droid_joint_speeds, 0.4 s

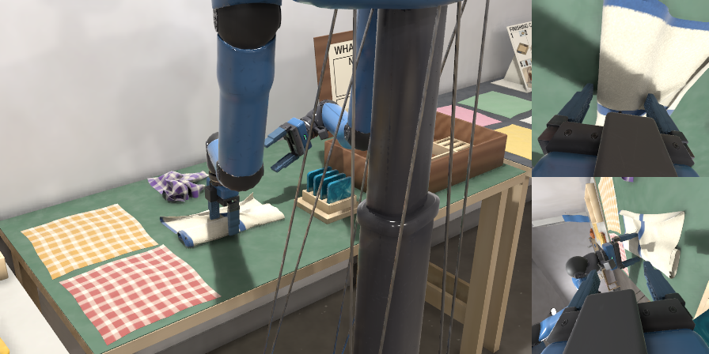R joints 38 4 82 65 -111 -14, 422 -243 958, 21 90 -37, -8 -36 -93, 80. L joints -37 15 69 0 -83 111, 430 -51 823, 0 0 -100, 96 -28 0, 94. Torso joints 797. Base. Camera -681 1035 1678, 60 -68 -42, -75 -66 -1

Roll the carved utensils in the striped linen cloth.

[0.00, 0.00, 0.00, 0.00, 0.00, 0.00, 0.15, -0.01, 0.01, -0.07, 0.00, 0.06, 0.01, 0.00, 0.000, 0.000, 0.000, 0.000]
